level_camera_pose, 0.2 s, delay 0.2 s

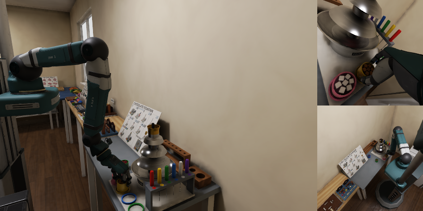R -158 512 741, 7 98 16, 88 1 -47, 28, tips 15 17 124, 15 75 126, 6 45 63. Base. Camera 564, 0 22 98, 100 0 0
R460628435507598516588501453028t500500500i500500500m500500500 B500500500

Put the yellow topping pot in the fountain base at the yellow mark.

R460629435507598516588501453014t500508499i501491499
